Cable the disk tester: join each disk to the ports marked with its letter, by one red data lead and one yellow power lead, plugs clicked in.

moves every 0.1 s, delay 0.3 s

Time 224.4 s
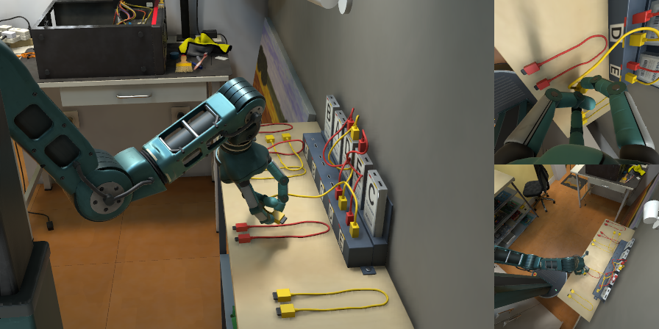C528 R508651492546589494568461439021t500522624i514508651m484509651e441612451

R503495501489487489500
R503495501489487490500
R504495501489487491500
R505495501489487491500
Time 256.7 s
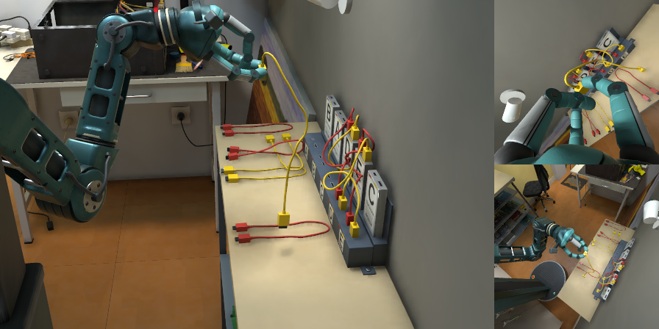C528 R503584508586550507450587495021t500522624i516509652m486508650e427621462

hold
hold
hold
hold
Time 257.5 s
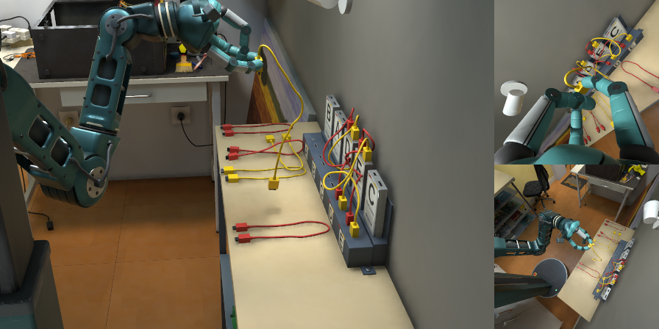C528 R502584516586550507450587495021t500522624i516509652m486508650e426621473

R501500503
R501501506
R502506508
R503512509
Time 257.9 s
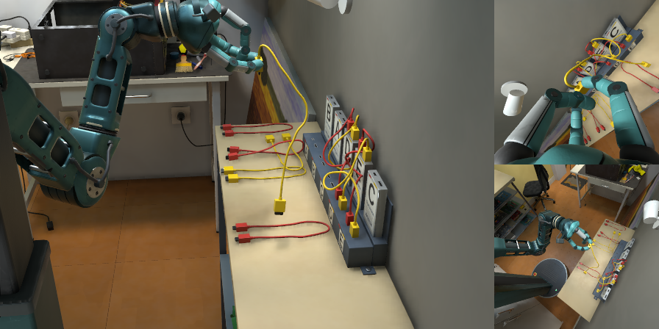C528 R502583516586550507450587495021t500522625i516509652m486508650e426621473

R503519509
R502524508
R501526505
R501526501
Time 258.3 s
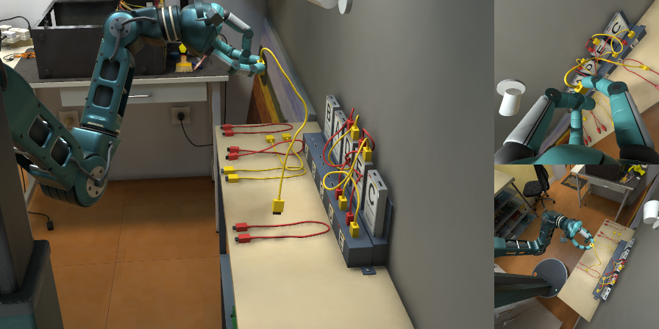C528 R504587519586550507450587495021t500522624i516509652m486508650e426621473

R501522500
R502519500
R507525501
R513534501
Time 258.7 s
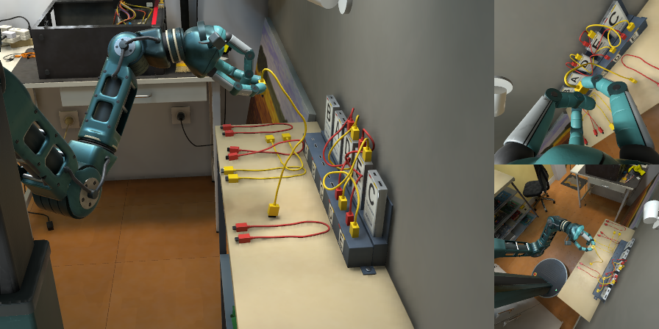C528 R504598521586550507450587495021t500522624i516509652m486508650e424624469

R521540502
R527541503
R532539503
R535537504
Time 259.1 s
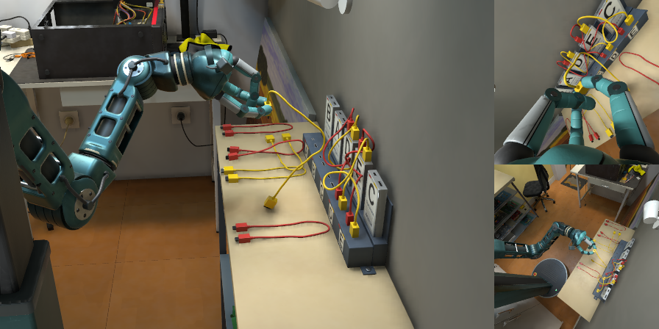C528 R508610521586550507450587495021t500522625i516509652m486508650e423626464

R536535504
R536535504
R535534504
R532532504
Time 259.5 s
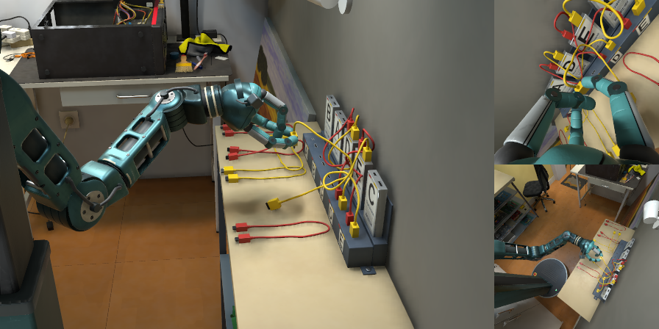C528 R522626522586550507450587495021t500522624i516509652m486508650e427626463

R525528503
R519522502
R512515501
R507509501501500500500
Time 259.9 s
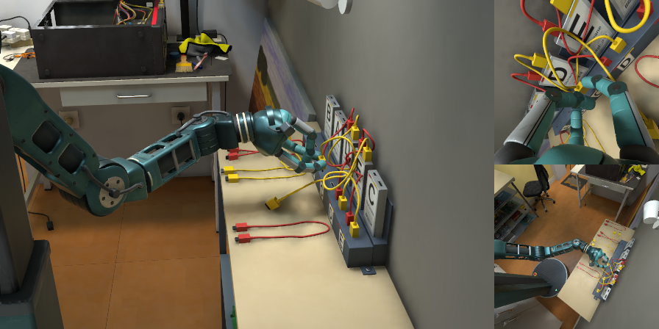C528 R536640524586550507450587495021t500522625i516509652m486508650e435621467

R503505500
hold
R500500500
hold
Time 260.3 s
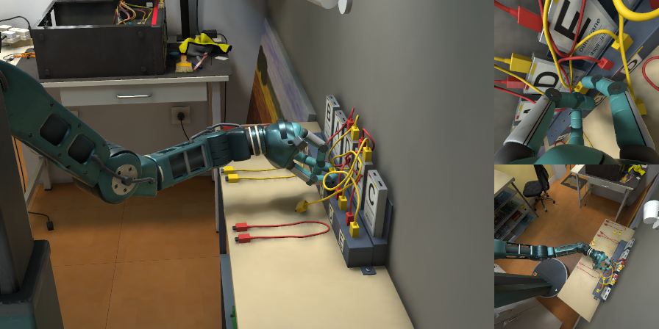C528 R541646524586550507450587496021t500522624i516509652m486508650e440617470

R500500501499500500500
R500501502496500501500
R499501503492501501500
R499501503490501501500
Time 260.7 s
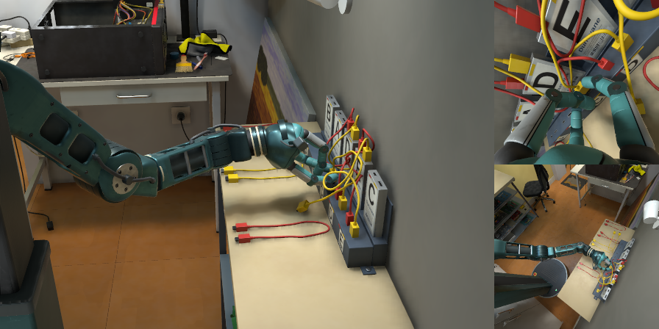C528 R541646524586550507450587496021t500522625i516509652m486508650e441617471

R499502503490501501500
R500503502494501501500
R501504501
R501503501502500500500
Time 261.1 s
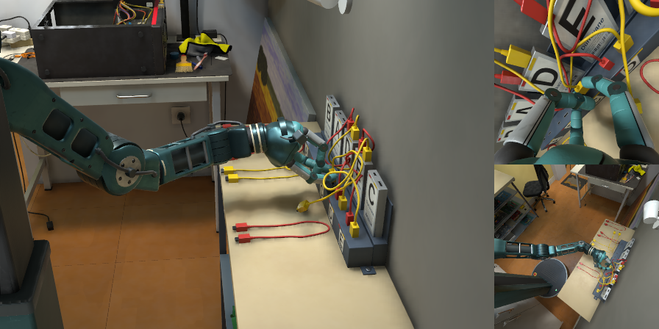C528 R541647525586551501449585487021t500522624i516509652m486508650e442615473

R501503501505500500500
R500503499510500501500
R501503497513500502500
R501505497
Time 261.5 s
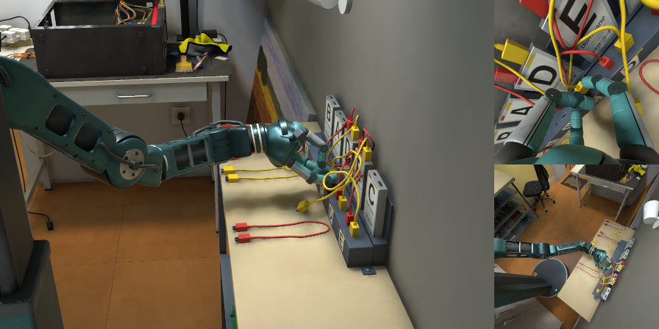C528 R541648526586552499449585486021t500522624i516509652m486508650e443613475

R501506499502500501500
R501508500498500500500
R501510500
R502512500498500501500
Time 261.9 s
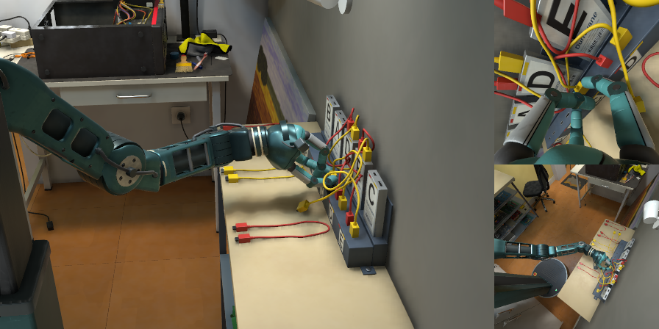C528 R541648525585552506448585496021t500522625i516509651m485508650e442614473

R503513500
R503513500
R502514500
R500513500
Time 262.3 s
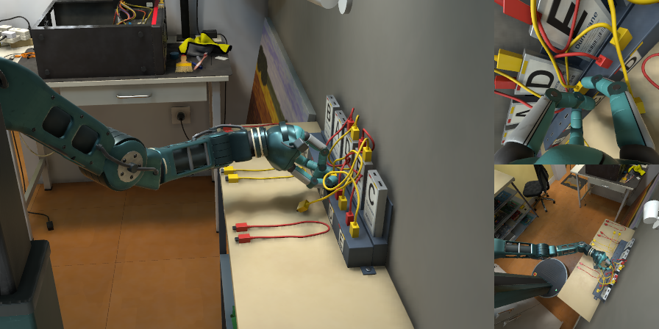C528 R542649525586552504449586495021t500522624i516509651m486508650e443613474

R498513500
R498513500
hold
R503512500
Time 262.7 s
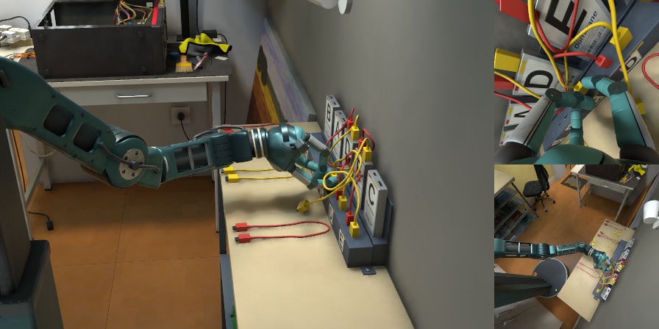C528 R542649525586551504449586495021t500522625i516509651m486508650e444612475

R505513500
hold
hold
R502510500
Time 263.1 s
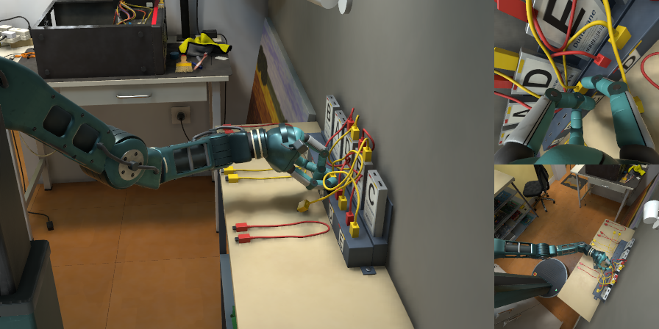C528 R542650525585552504448586494021t500522624i515509651m486508650e444613475

R500509500
R500507500
R500504500500499501500
R500502500
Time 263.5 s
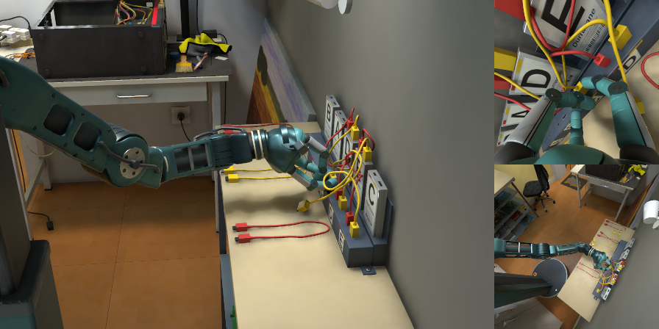C528 R542650525585552504448586494021t500522625i516509651m486508650e444612475

R500500500
hold
R500500500
hold
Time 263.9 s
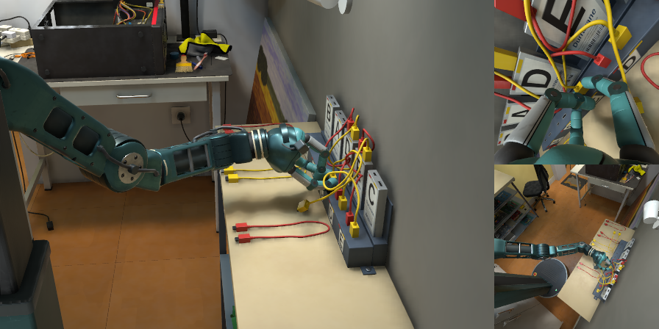C528 R542650525585552504448585494021t500522624i516509651m486508650e443614474

hold
Ri510506500m488507499
Ri512507499m490506498
Ri511506497m489506497
Ri507504500m493504501
Ri499500502m499500503
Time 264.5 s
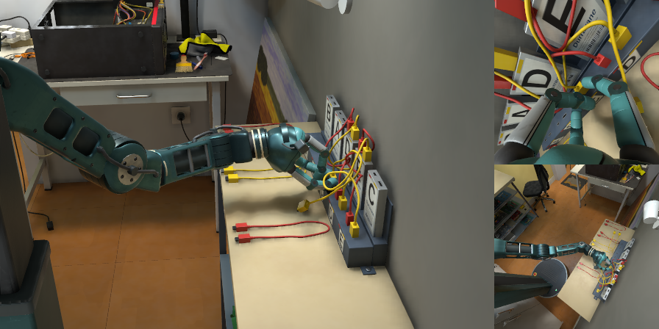C528 R542650525585553504448585494023t500522624i516509651m484509650e443614473

Ri496498503m503499504
hold
Ri497498501
Rm502499501
